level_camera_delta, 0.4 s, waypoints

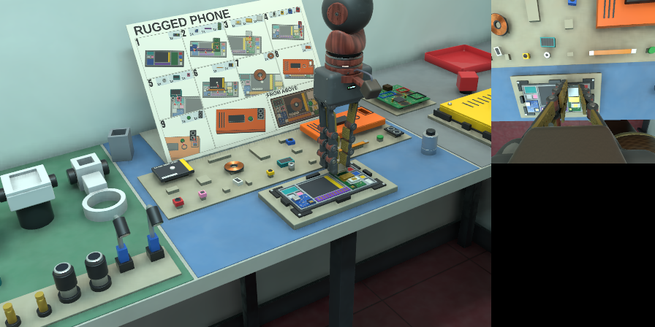R 141 500 905, -4 100 1, 88 3 47, 24. Camera 545, -3 48 87, 100 6 0

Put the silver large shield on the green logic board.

R501504500500499501498
